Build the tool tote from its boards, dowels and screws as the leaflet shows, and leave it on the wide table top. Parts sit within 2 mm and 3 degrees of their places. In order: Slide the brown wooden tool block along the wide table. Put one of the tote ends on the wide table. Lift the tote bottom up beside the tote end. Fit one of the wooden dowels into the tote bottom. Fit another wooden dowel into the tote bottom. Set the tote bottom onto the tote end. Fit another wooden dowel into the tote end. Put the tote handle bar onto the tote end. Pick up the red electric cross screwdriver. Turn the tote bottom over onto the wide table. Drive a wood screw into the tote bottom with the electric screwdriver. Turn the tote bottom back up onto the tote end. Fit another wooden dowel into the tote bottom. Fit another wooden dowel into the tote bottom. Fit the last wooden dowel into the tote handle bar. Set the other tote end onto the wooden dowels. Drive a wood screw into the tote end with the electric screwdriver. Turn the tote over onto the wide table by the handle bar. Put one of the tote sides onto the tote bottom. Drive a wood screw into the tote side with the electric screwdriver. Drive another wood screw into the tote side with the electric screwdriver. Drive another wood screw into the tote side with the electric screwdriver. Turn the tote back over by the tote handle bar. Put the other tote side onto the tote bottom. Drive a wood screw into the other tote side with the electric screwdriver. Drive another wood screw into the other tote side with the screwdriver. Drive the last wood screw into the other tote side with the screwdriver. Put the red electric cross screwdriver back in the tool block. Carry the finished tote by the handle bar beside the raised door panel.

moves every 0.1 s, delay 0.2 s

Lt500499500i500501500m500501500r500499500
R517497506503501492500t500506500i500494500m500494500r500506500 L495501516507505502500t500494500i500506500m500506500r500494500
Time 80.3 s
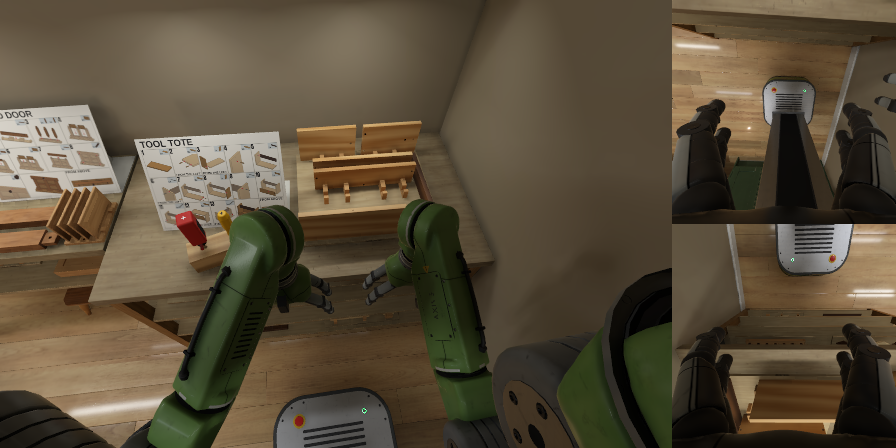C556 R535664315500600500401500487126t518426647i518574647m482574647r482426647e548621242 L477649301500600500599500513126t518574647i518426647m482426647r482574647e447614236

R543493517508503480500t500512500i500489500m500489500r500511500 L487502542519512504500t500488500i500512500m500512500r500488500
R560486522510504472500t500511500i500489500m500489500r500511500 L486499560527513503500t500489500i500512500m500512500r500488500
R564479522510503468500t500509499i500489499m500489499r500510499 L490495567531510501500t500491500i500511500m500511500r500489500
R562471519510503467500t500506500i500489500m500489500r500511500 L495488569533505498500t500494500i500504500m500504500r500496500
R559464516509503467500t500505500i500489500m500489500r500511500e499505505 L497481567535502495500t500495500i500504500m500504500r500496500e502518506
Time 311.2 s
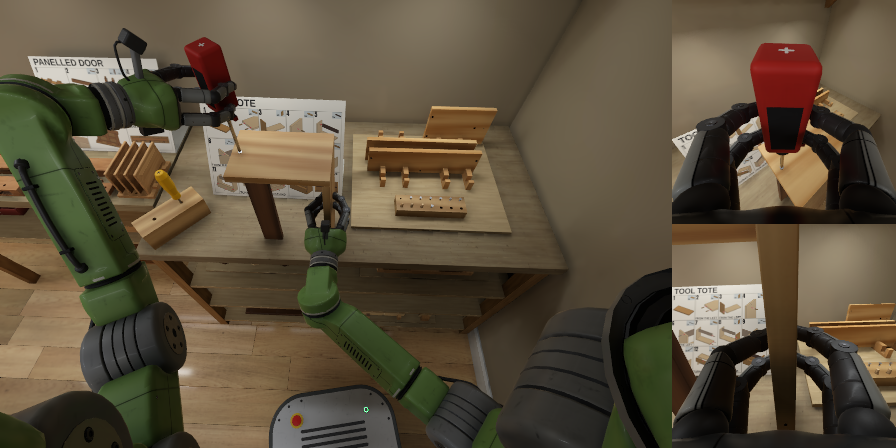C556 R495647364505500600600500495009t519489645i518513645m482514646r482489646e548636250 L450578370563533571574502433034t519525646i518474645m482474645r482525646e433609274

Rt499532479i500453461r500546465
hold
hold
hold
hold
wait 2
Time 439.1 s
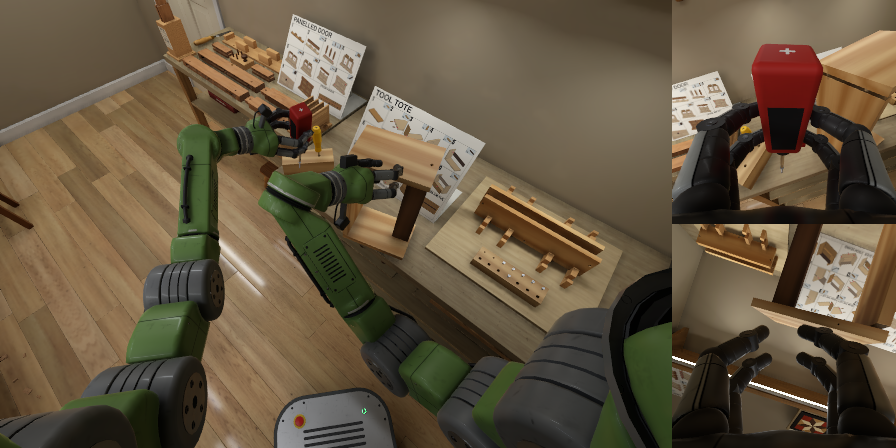C556 R525620361570543557430529565030t519477647i518523646m482523647r482477646e525635274 L477631407575533558553523419034t519525646i518475645m482475645r482525646e441616294

R500493503507518516500 Li497551467m497549470r497450469
R500494503506516514500 Li497551467m497549470r497450469
R500495503505515514500 Li497551467m497549470r497450469
R500495503506516514500 Li497551467m497549470r497450469
R501495502506516513500 Li497551467m497549470r497450469
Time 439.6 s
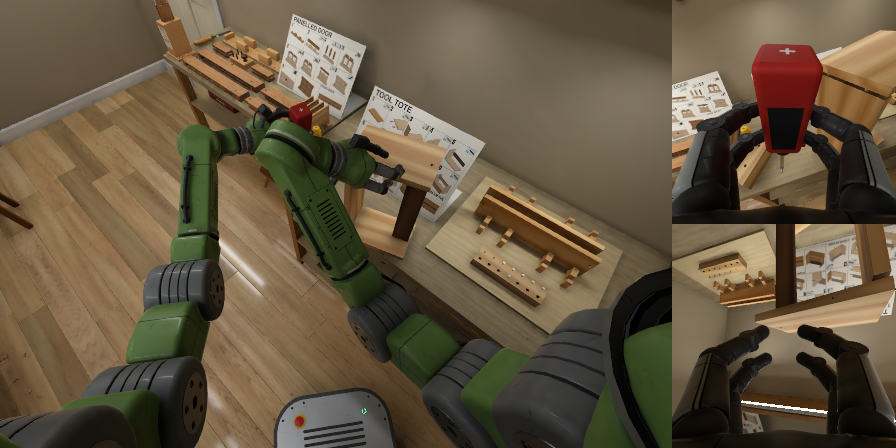C556 R525617362569559541449499586030t519477647i518523646m482523647r482477646e519627285 L477631407575533558553523419034t519525646i518475645m482475645r482525646e441616294

R500495504506517515500 Li497551467m497549470r497450469
R499494507508519517500 Li497551467m497549470r497450469
R498495510508521519500 Li497551467m497549470r497450469
R498496512508522519500 Li497551467m497549470r497450469
R499497512509522519500 Li497551467m497549470r497450469
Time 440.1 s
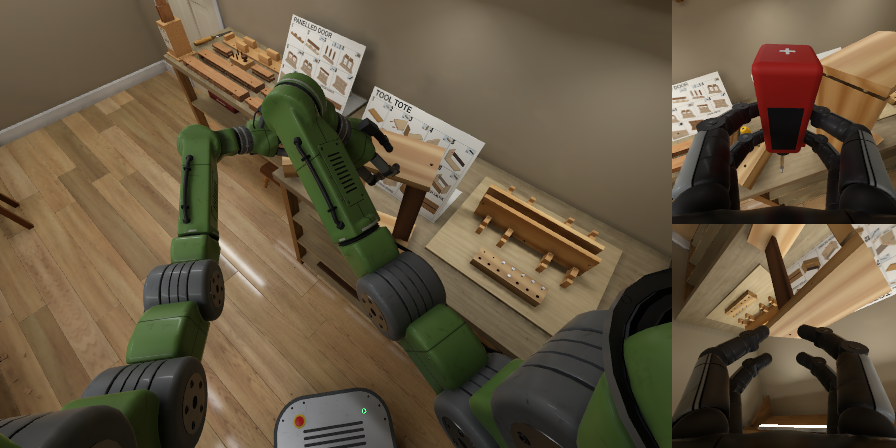C556 R524616366563573528483478596030t519477647i518523646m482523647r482477646e522605288 L477631407575533558553523419034t519525646i518475645m482475645r482525646e441616294

R499498512509521519500e508470511 Li497551467m497549470r497450469e500500502
R499498513508522519500 Li497551467m497549470r497450469
R499499514506524517500 Li497551467m497549470r497450469
R499502516504525515500e503481525 Li497551467m497549470r497450469e500500502
R498502518502526515500e503486528 Li497551467m497549470r497450469e500500503
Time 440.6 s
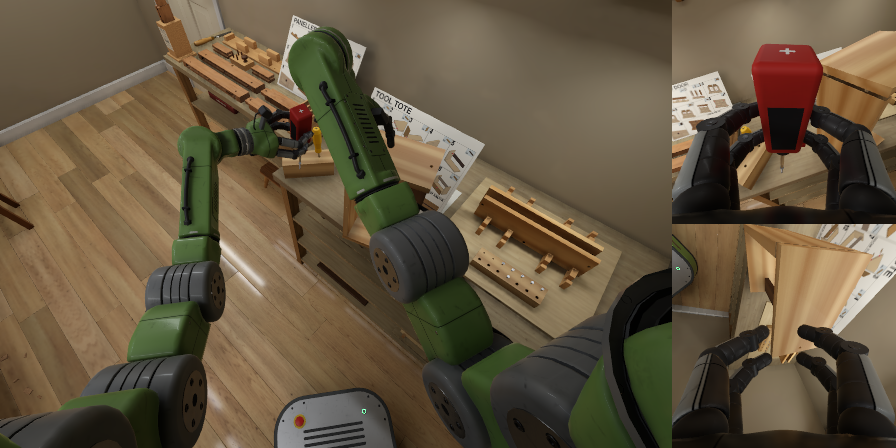C556 R523616373544588517532467589030t519477647i518523646m482523647r482477646e525588295 L477632407575533558553523419034t519525646i518475645m482475645r482525646e441618294

R497504520502526515500e504490531 L500499499500501500500i497551467m497549470r497450469
R497505523502526514500e504492532 Li497551467m497549470r497450469
R496506525502526514500e505494532 Li497551467m497549470r497450469
R496506527503526514500e507492532 Li497551467m497549470r497450469
R496508527503526514500e508493528 Li497551467m497549470r497450469
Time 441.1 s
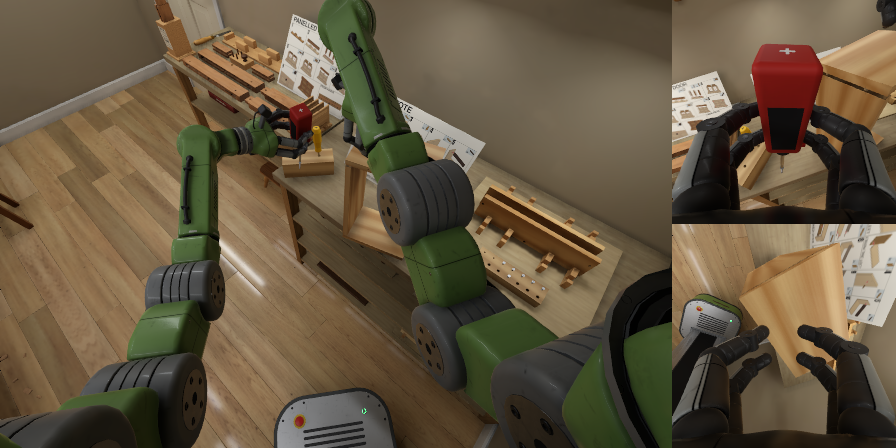C556 R521618384525597502577479560030t519477647i518523646m482523647r482477646e527579309 L477631407575533558553523418034t519525646i518475645m482475645r482525646e441617294

R497510525503527514500e510500525 Li497551467m497549470r497450469e500492503
R498513518503522512500 Li497551467m497549470r497450469
R499517509502513508500 Li497551467m497549470r497450469
R500516502502506504500 Li497551467m497549470r497450469
R500508499 Li497551467m497549470r497450469
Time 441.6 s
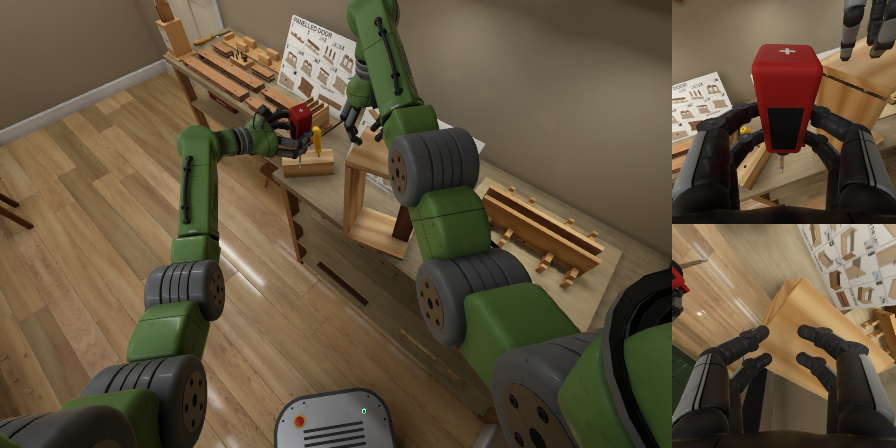C556 R518625397502600499598498520030t519477647i518523646m482523647r482477646e531577322 L477631407575533558553523418034t519525646i518475645m482475645r482525646e441617293

Li497551467m497549470r497450469
Li497551467m497549470r497450469
Li497551467m497549470r497450469
Li497551467m497549470r497450469
Li497551467m497549470r497450469
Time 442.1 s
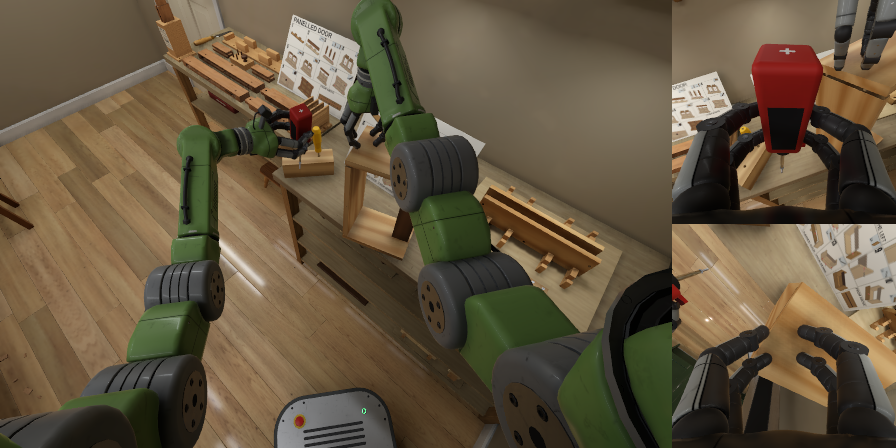C556 R518628397500600501599500517030t519477647i518523646m482523647r482477646e532580322 L477631407575533558553523418034t519525646i518475645m482475645r482525646e441617294

R501499497 Li497551467m497549470r497450469
Li497551467m497549470r497450469
R501499497 Li497551467m497549470r497450469
Li497551467m497549470r497450469
Li497551467m497549470r497450469
R500500498t500503500i500498500m500497500r500503500 Li497551467m497549470r497450469
R500506498t500504499i500495499m500495499r500505499 Li497551467m497549470r497450469
R500511497t500516494i500478492m500477491r500522491 Li497551467m497549470r497450469
R501514497t500502500i500498500m500499500r500502500 Li497551467m497549470r497450469
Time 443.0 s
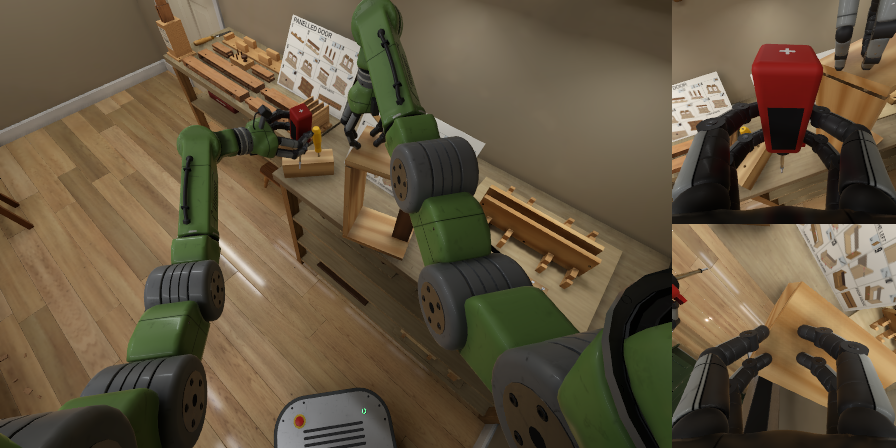C556 R518628397500600501599500517030t519477647i518523646m482522647r482477646e532580322 L477631407575533558553523418034t519525646i518475645m482475645r482525646e441617294

R501517497t500509497i500489496m500487496r500513496 Li497551467m497549470r497450469
R502520498i500496499r500505499 Li497551467m497549470r497450469
R502524498t500506498i500497500m500497500r500504500 Li497551467m497549470r497450469
R503524498t500502500i500502502m500502503r500498503 Li497551467m497549470r497450469
Rt499499501i500506504m500505504r500495504 Li497551467m497549470r497450469
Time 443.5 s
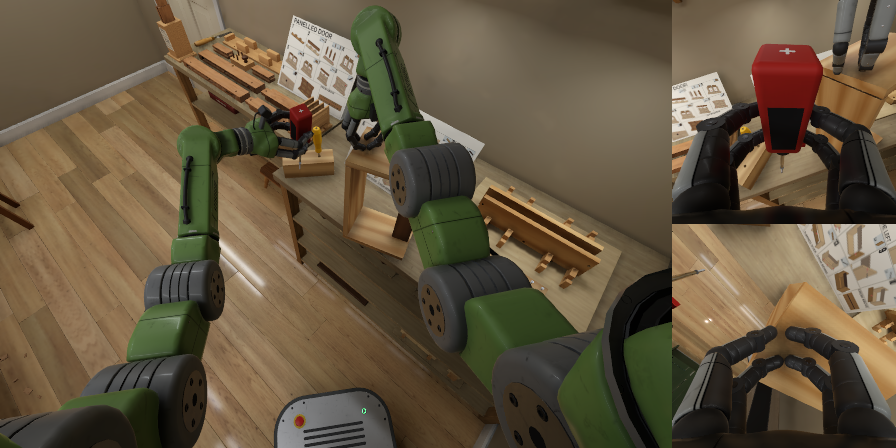C556 R518632399500600502599500517005t519487644i518508641m482506641r482493641e533583323 L477631407575532558553523418034t519525646i518475645m482475645r482525646e441617295

Rt499498501i500508504m500506505r500493505 Li497551467m497549470r497450469
Ri500509504m500508505r500492505 Li497551467m497549470r497450469
Rt499497502i500510505m500509506 Li497551467m497549470r497450469
Rt499496502i500511505r500491506 Li497551467m497549470r497450469
R503523497m500510506r500490506 Li497551467m497549470r497450469
R503527497i500512505 Li497551467m497549470r497450469
R503531497 Lt500463481i497551467m497549470r497450469
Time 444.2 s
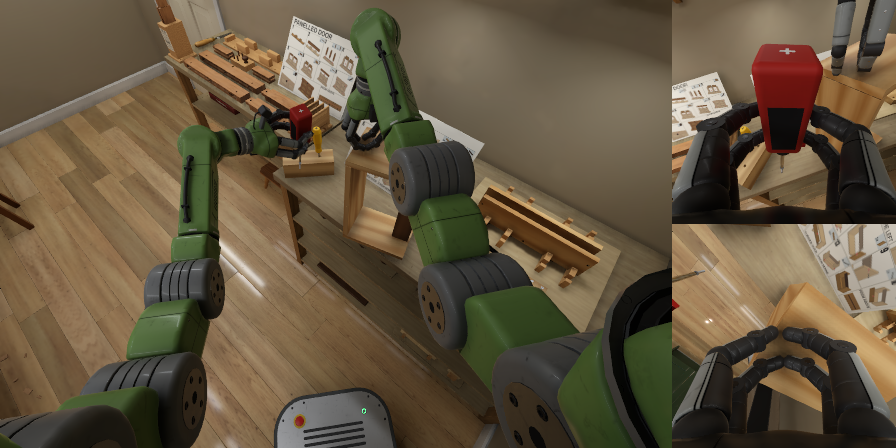C556 R518632400500600502599500517003t519487644i518506641m482506640r482493640e533583324 L477631408575532558553523418034t519525646i518475645m482475645r482525646e441617296

Rt500495502m500511506e500519497 Li497551467m497549470r497450469
R504530498 Li497551467m497549470r497450469
Rr500489506 Li497551467m497549470r497450469
Li497551467m497549470r497450469
Rm500512506 Li497551467m497549470r497450469
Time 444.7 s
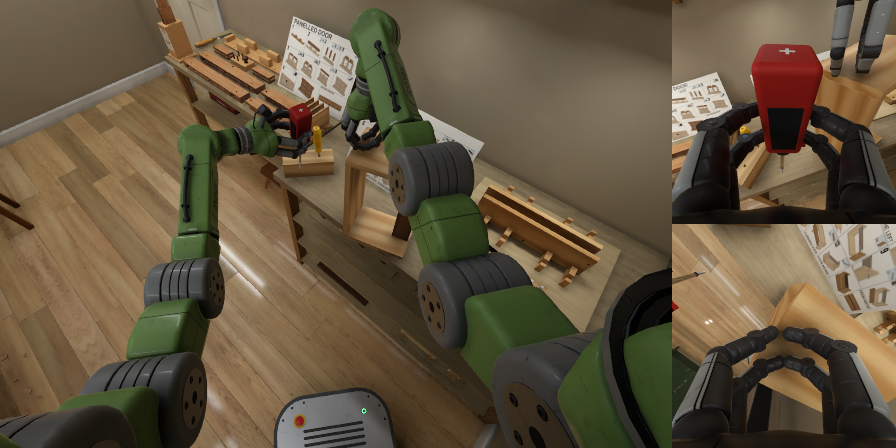C556 R517632400499600503599500517004t519487644i518507641m482506640r482493640e533583325 L477630408575532558553523418034t519525646i518475645m482475645r482525646e441617297

R503530497 Li497551467m497549470r497450469
Li497551467m497549470r497450469
Li497551467m497549470r497450469
R503527498i500511506 Li497551467m497549470r497450469
R503511498t499494503i500512506m500512507r500488507 Li497551467m497549470r497450469
R506495496t499493503i500513506m500514507r500487507 Li497551467m497549470r497450469
R519488491t499493502i500513505m500513506r500487506 Li497551467m497549470r497450469
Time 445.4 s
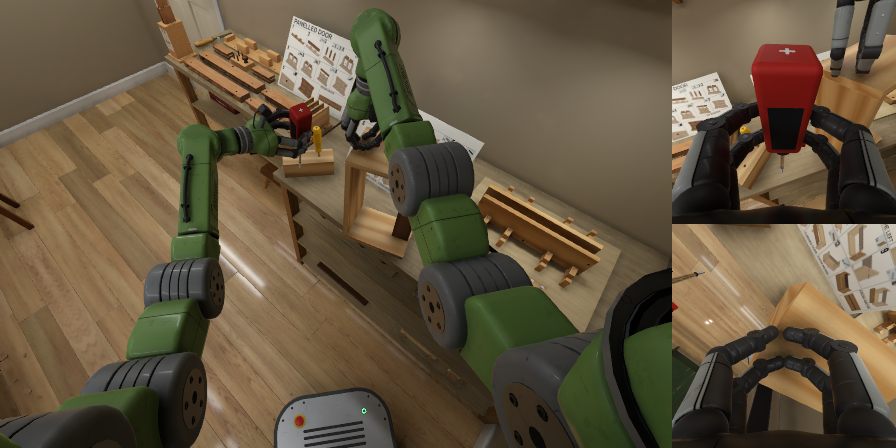C556 R517632400499600502599500517004t519487644i518507641m482506640r482493640e533583325 L477630408575532558553523418034t519525646i518475645m482475645r482525646e441617297

R533487483i500509503m500510503r500490503e516506487 Li497551467m497549470r497450469
R545490474m500504501r500496501e522512484 Li497551467m497549470r497450469
R552496469 Li497551467m497549470r497450469
R556504469t499507498 Li497551467m497549470r497450469
R553511475t499510498i500492498m500492498r500508498 Li497551467m497549470r497450469
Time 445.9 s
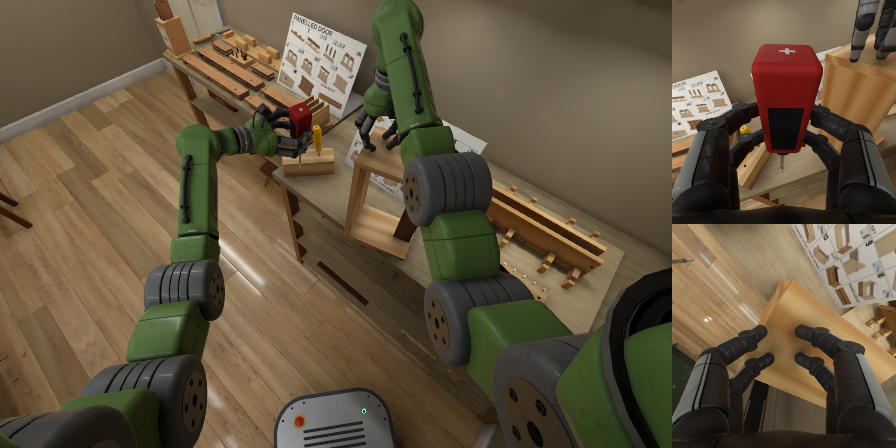C556 R528627392499600502599501517031t519473648i518521647m482521647r482479647e539584315 L478631406575533557553523418034t519525646i518475645m482475645r482525646e441617292

R537522486t499520495i500480493m500480493r500520493 Li497551467m497549470r497450469
R521535494t499531489i500467483m500467483r500533483 Li497551467m497549470r497450469
R512544497t499537485i500465478m500465478r500534478 Li497551467m497549470r497450469
R514548497t499530489i500483489m500480488r500520488 Li497551467m497549470r497450469
R506502504500500501500t499519495i500502503m500485492r500515492 Li497551467m497549470r497450469 B500500500
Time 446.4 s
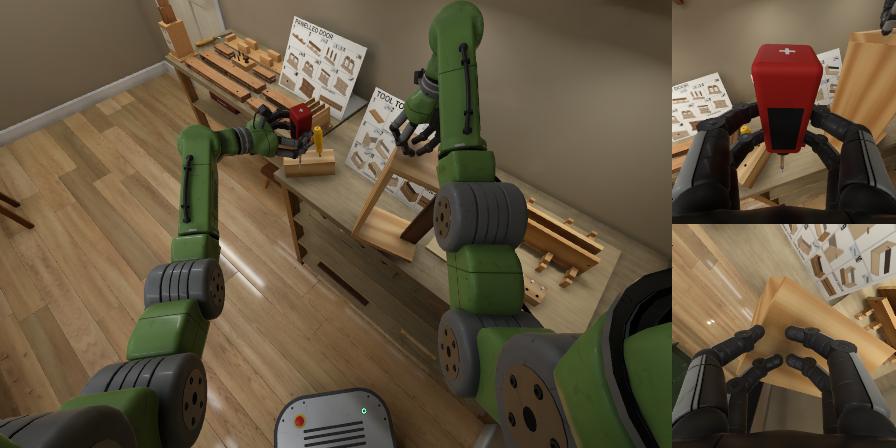C556 R545624387494600507598504518014t520473645i518503640m482506641r482494641e549588311 L478631408575532558553523418034t519525646i518475645m482475645r482525646e442617297

R506502502499500501500t498517496i500500502 Li497551467m497549470r497450469
Rt499518494i500496500m500483492r500516492 Li497551467m497549470r497450469
Rt500518492i500493497m500483490r500517490 Li497551467m497549470r497450469
Ri500491495m500482489r500518489 Li497551467m497549470r497450469
Rt500492503i500523510m500517506r500483506 Li497551467m497549470r497450469
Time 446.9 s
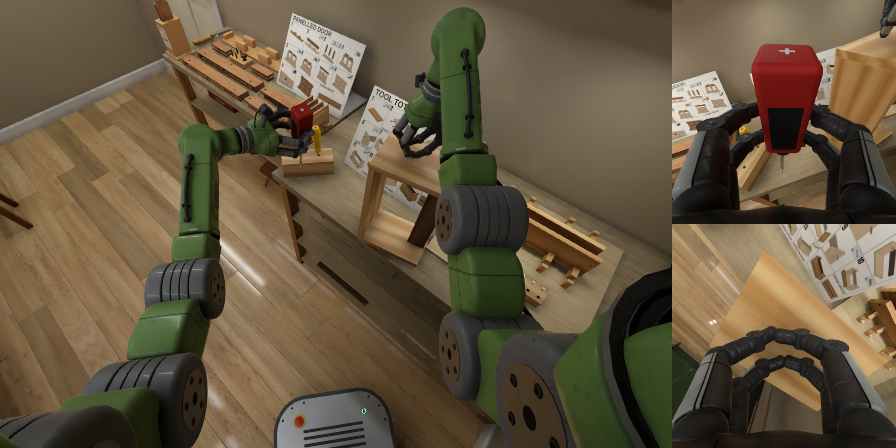C556 R545627385493600506598506518000t519487644i518497637m482505641r482495641e546588306 L477631407575533557553523418034t519525646i518475645m482475645r482525646e440617293

Rt499490502i500524509m500518506r500482506 Li497551467m497549470r497450469
R500501501500500500500m500518505 Li497551467m497549470r497450469
Rt500495501m500509502 Li497551467m497549470r497450469
Li497551467m497549470r497450469
R504499495t500496500i500505500m500504500r500496500 Li497551467m497549470r497450469
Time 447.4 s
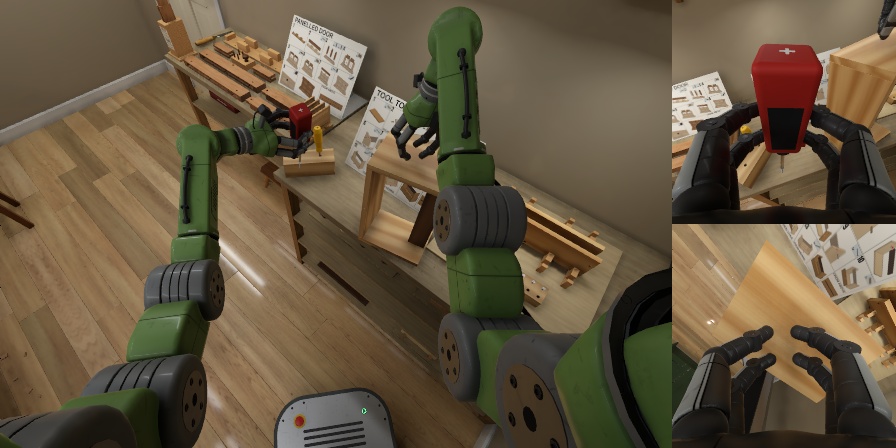C556 R545626386495600506598504518022t518480646i518518646m482520646r482480646e548588308 L477631407575532558553523418034t519525646i518475645m482475645r482525646e441617295

R509498490499501499500t500496500 Li497551467m497549470r497450469
R512498488498502498500 Li497551467m497549470r497450469
R514499488498503497500m500501500 Li497551467m497549470r497450469
R514499489498503498500 Li497551467m497549470r497450469
R515500489498503498500m500499500r500501500 Li497551467m497549470r497450469
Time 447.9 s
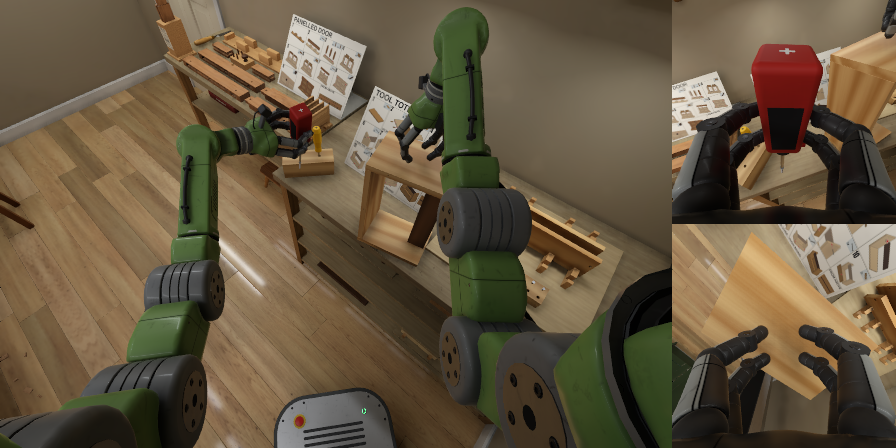C556 R548626383496600505599504516034t518475646i518525646m482526646r482475647e548588306 L477631407575533558553523418034t519525646i518475645m482475645r482525646e440617294

R515500488498503498500 Li497551467m497549470r497450469
R515499488498502497500 Li497551467m497549470r497450469
R512499489498502498500 Li497551467m497549470r497450469
Li497551467m497549470r497450469
Li497551467m497549470r497450469
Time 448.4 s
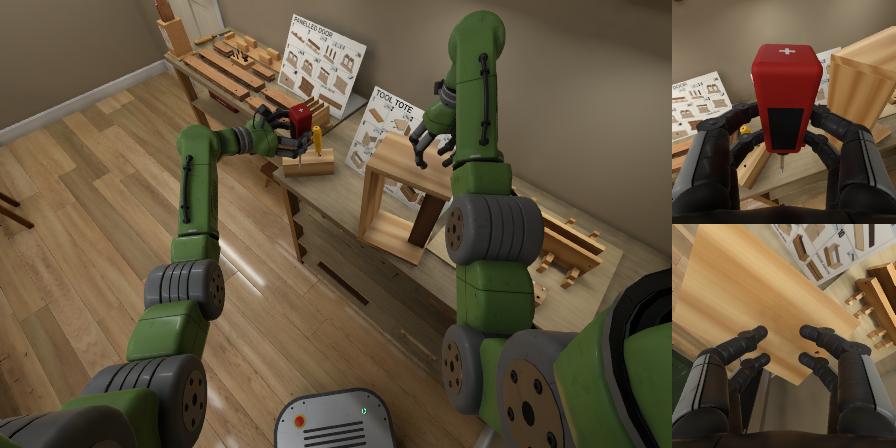C556 R556626378500600502599500511035t518475646i518525646m482525646r482475647e550587303 L477631407575533557553523418034t519525646i518475645m482475645r482525646e440617294

R499499499 Li497551467m497549470r497450469
Li497551467m497549470r497450469
Li497551467m497549470r497450469
Li497551467m497549470r497450469
Li497551467m497549470r497450469
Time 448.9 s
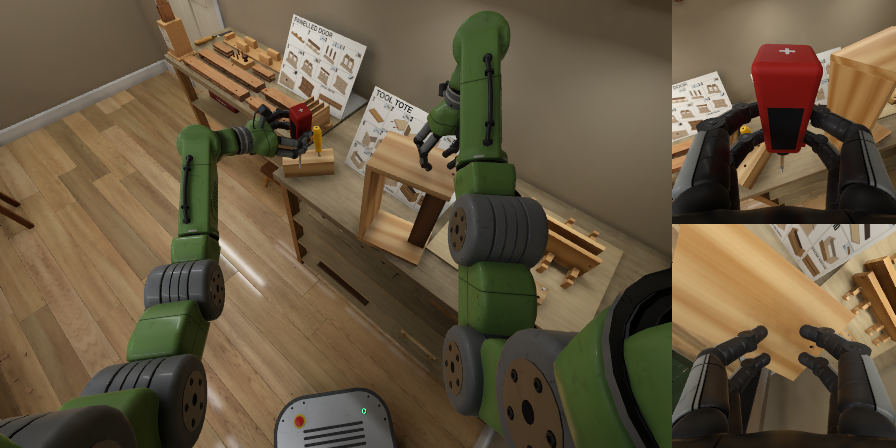C556 R557626377501600501600499510035t518475646i518525646m482525646r482475647e551586302 L477631407575533558553523418034t519525646i518475645m482475645r482525646e440617294

Li497551467m497549470r497450469
R500502498 Li497551467m497549470r497450469
R500508498 Li497551467m497549470r497450469
R500513498 Li497551467m497549470r497450469
R500514498 Li497551467m497549470r497450469
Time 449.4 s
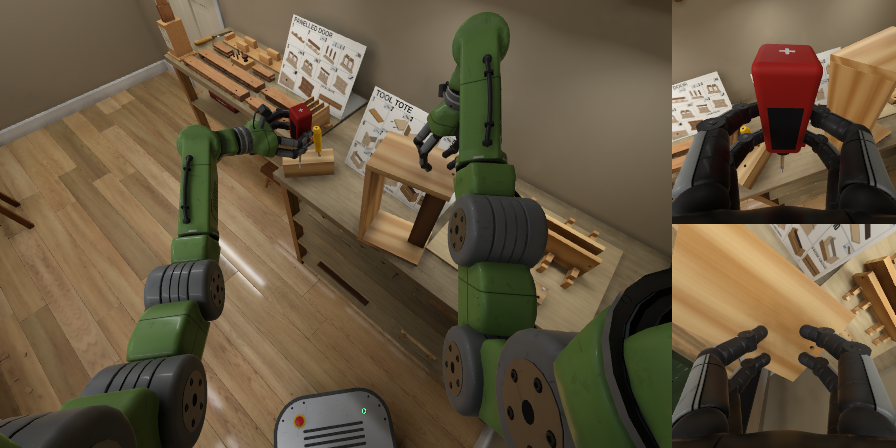C556 R557627377501600501599499510035t518475646i518525646m482525646r482475647e551587302 L477631407575533558553523418034t519525646i518475645m482475645r482525646e440617294

R500513498 Li497551467m497549470r497450469
R500514498 Li497551467m497549470r497450469
R500517498r500499501 Li497551467m497549470r497450469
Rm500500501 Li497551467m497549470r497450469
R501517499t500505499i500492498m500492499r500506499 Li498551467m497549470r497450469
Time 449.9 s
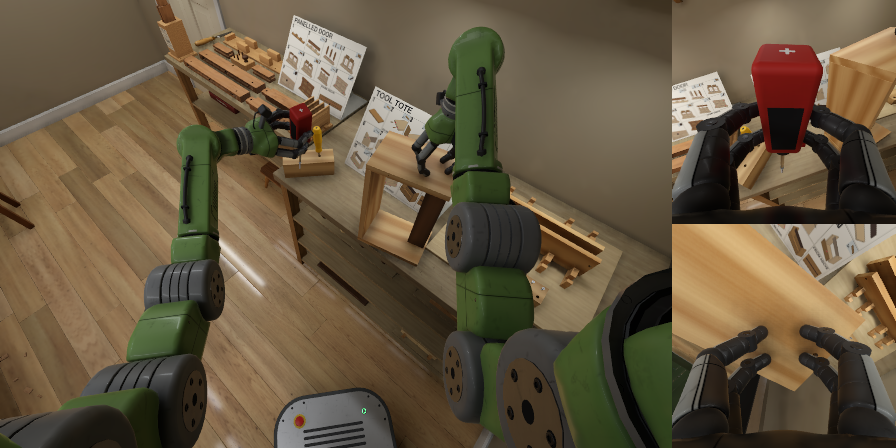C556 R558631378501600502599499510034t518475646i518525646m482526646r482476645e551591303 L477631407575532558553523418034t519525646i518475645m482475645r482525646e441617295

Rt500511497i500483495m500484496r500515496 Li498551467m497549470r497450469
Rt500516495i500477492m500476493r500522493 Li498551467m497549470r497450469
Rt500514496i500484494m500480494r500517494 Li498551467m497549470r497450469
Rt500506500i500497500m500494499r500504500 Li498551467m497549470r497450469
R505513498t500485506i500519507m500518506r500481506 Li498551467m497549470r497450469
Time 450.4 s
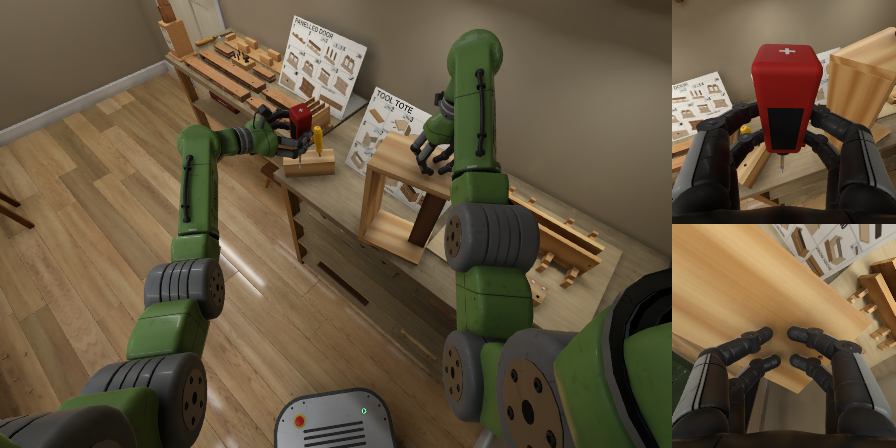C556 R557632378499600502599500511008t518484642i518508641m482510641r482492641e552591304 L477631408575532558553523418034t519525646i518475645m482475645r482525646e441617296

R504516497t500480508i500520507m500523508r500479507 Li498551467m497549470r497450469
R504519497t500478508i500519506m500525508r500476508 Li498551467m497549470r497450469
Rt501478507i500518505m500525507r500477507 Li498551467m497549470r497450469
Rt501478506i500516504m500525506r500477506 Li498551467m497549470r497450469
Rt501478505i500515504m500525506r500476506 Li498551467m497549470r497450469
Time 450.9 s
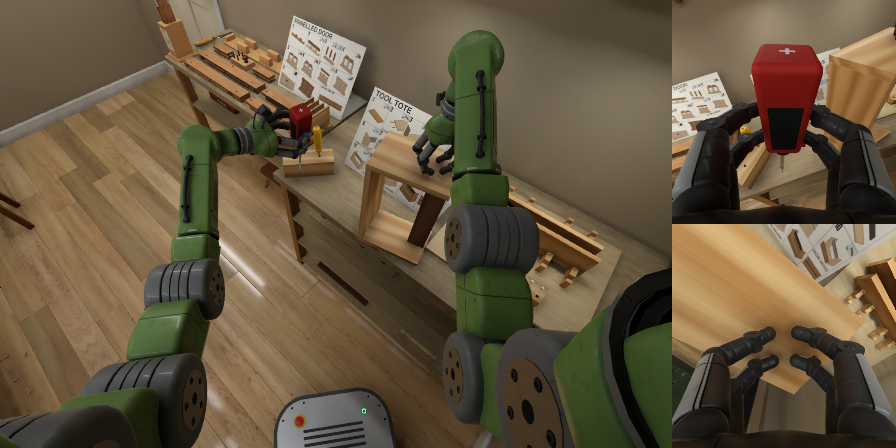C556 R558632379500600503600499510018t518483644i518517644m482515643r482485643e551592304 L477631408575532558553523418034t519525646i518475645m482475645r482525646e441617296

Rt500477505i500514504m500524506r500476506 Li498551467m497549470r497450469
Rt500477504m500523505r500477505 Li498551467m497549470r497450469
Rt499477504i500512503r500477505 Li498551467m498549470r497450469
R497520497t499474503i500514502m500525503r500473504 Li498551467m498549470r497450469
R497509497t499473503i500514502m500525503r500473504 Li498551467m498549470r497450469
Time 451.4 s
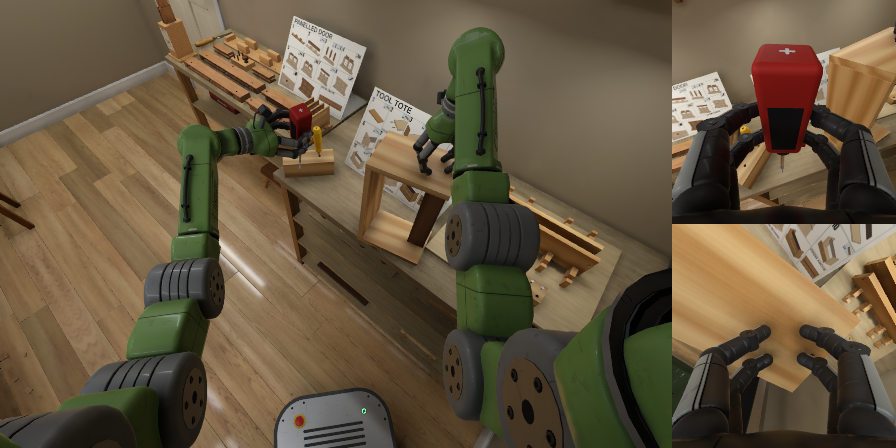C556 R559631379501600503600498509031t519478646i518525646m482524646r482478645e551591305 L477631408575532558553523418034t519525646i518475645m482475645r482525646e441617296

R497500497t499473502r500474503 Li498551467m498549470r497450469
R497492497t499483500i500503500 Li498551467m498549470r497450469
R498483497t500507498i500487496m500492498r500508498 Li498551467m498549470r497450469
R499475496t500533492i500463486m500460489r500545486 Li498551467m498549470r497450469
R504477494502499501500t500548485i500449474m500441476r500563471 Li498551467m498549470r498450469
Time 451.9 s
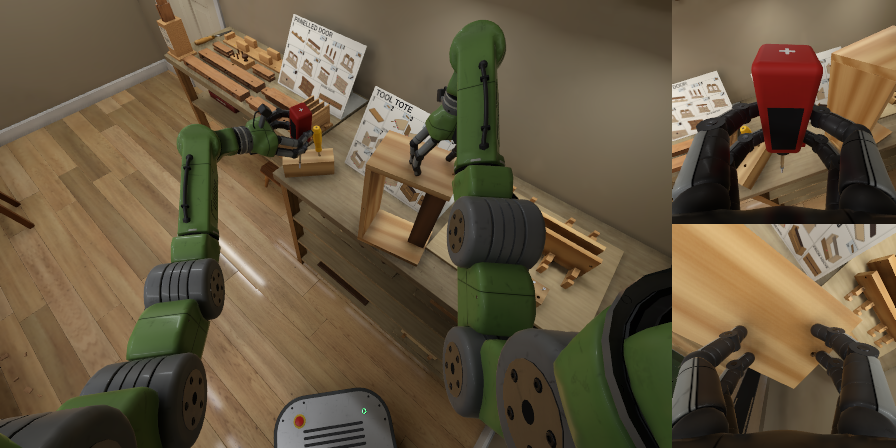C556 R557628377500600500600500510071t518451648i518538648m482548649r482453649e551588302 L477631407575533557553523418034t519525646i518475645m482475645r482525646e440617294

R514482491506496504500t500493500i500504502m500509500r500491500 Li498551467m498549470r498450469
R524490488509493507500t500480505m500524507r500474509 Li498551467m498549470r498450469
R535494485511492509500t500482506m500522508r500475511e521518482 Li498551467m498549470r498450469e500497503
R540496484512492510500t500502500i500511503m500500501r500496502 Li498551467m498549470r498450469
R540498483512491510500t500521495i500480493m500471492r500525492 Li498551467m498549470r498450469
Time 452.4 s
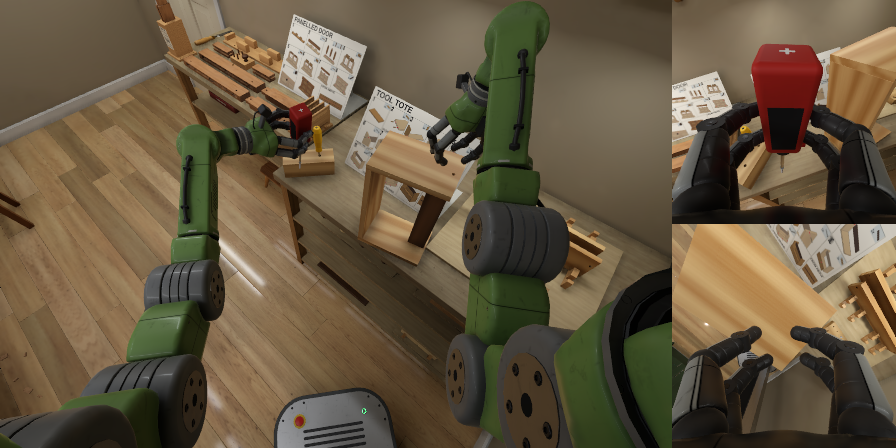C556 R564620374493599510598505517040t518464647i518520645m482532646r482473646e554585298 L477631407575533557553523418034t519525646i518475645m482475645r482525646e441617294

R536498484512491510500t500487501i500502501m500498500r500501500 Li498551467m498549470r498450469
R533499485512491510500t500477501m500503501 Li498551467m498549470r498450469
R529500486512491510500t500480501i500513503 Li498551467m498549470r498450469
R525501488512491510500t500500499 Li498551467m498549470r498450469
R521504488512492510500t500511499 Li498551467m498549470r498450469
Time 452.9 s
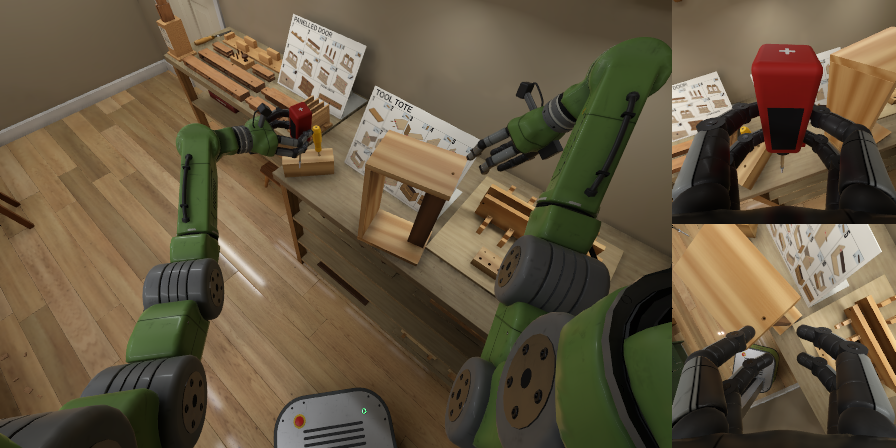C556 R583618367472591529592517535053t518455648i518525647m482525646r482476646e566592288 L477630407575533557553523418034t519525646i518475645m482475645r482525646e440616294

R518506488513492510500t500512500 Li498551467m498549470r498450469
R515508488513491510500t500512500r500499500 Li498551467m498549470r498450469
R512510488512491510500t500512498i500482495m500482495r500517495 Li498551467m498549470r498450469
R509512488512492510500t500501500i500500501m500501500r500499500 Li498551467m498549470r498450469
R507514488513492510500t500501500i500501500m500501500r500499500 Li498551467m498549470r498450469
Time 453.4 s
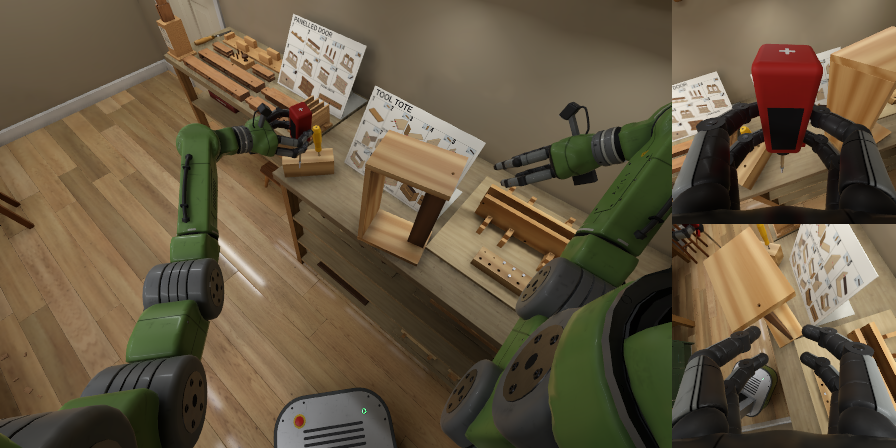C556 R593621362450576543581522554043t518469647i518528646m482527647r482473647e574597281 L477630407575533557553523418034t519525646i518475645m482475645r482525646e440616294

R504515489513491510500i500509502m500509502r500491502 Li498551467m498549470r498450469
R500515491513491510500 Li498551467m498549470r498450469
R496516492512491510500 Li498551467m498549470r498450469
R493517492512492510500 Li498551467m498549470r498450469
R490517494513492509500 Li498551467m498549470r498450469
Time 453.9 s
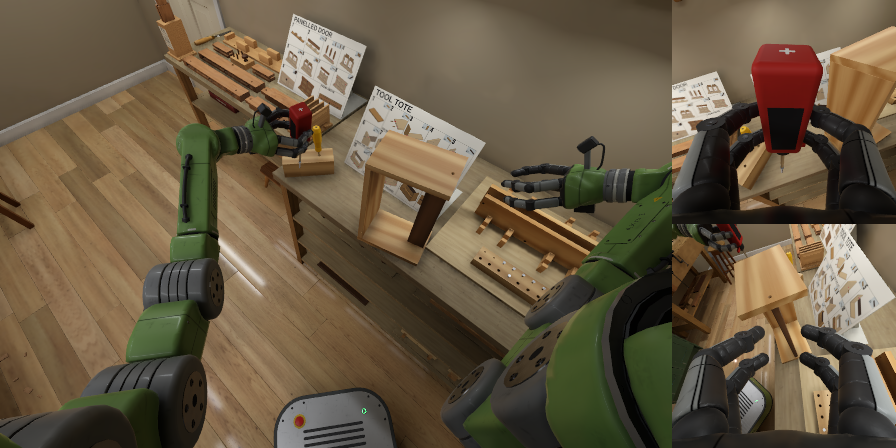C556 R595628357431554548567521571040t518471646i518527646m482527647r482473646e579603278 L477630407575533558553523418034t519525646i518475645m482475645r482525646e440616294

R486519495513491510500 Li498551467m498549470r498450469
R481520496512491510500 Li498551467m498549470r498450469
R477523496512491510500 Li498551467m498549470r498450469
R476524496512491510500 Li498551467m498549470r498450469
R475524496513491510500 Li498551467m498549470r498450469
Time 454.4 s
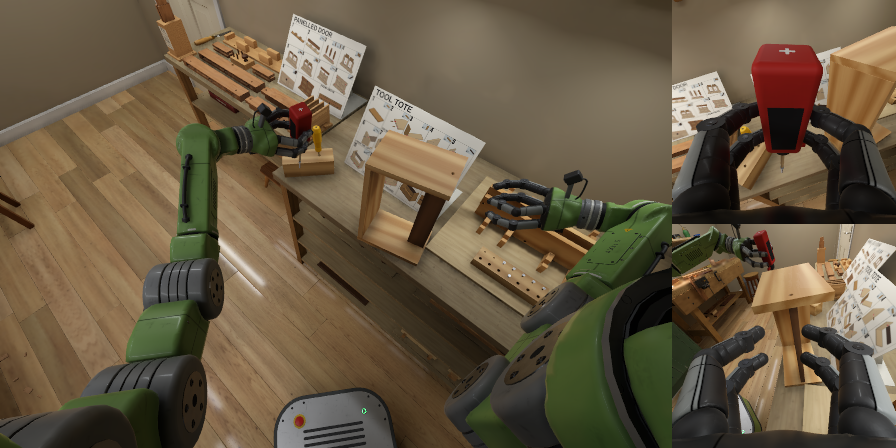C556 R588638355416529546551514585040t518472646i518528646m482527647r482472646e581610278 L477630407575533558553523418034t519525646i518475645m482475645r482525646e440616294

R475524496513492509500 Li498551467m498549470r498450469
R475525496512492509500 Li498551467m498549470r498450469
R480520496510493508500 Li498551467m498549470r498450469
R489509497 Li498551467m498549470r498450469
R497501498501499501500 Li498551467m498549470r498450469
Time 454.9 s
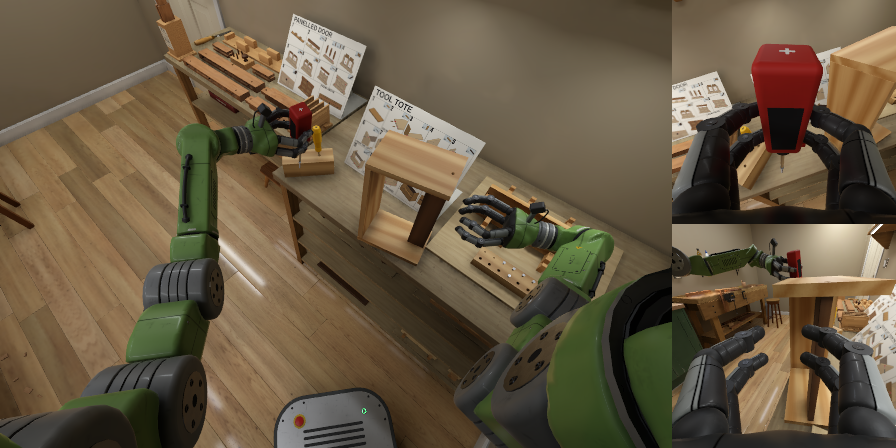C556 R575651354406503535535501594040t518472646i518528646m482527647r482472646e581616282 L477630407575533558553523418034t519525646i518475645m482475645r482525646e440616294

Li498551467m498549470r498450469
R499498498 Li498551467m498549470r498450469
Li498551467m498549470r498450469
Li498551467m498549470r498450469
R498499499 Li498551467m498549470r498450469
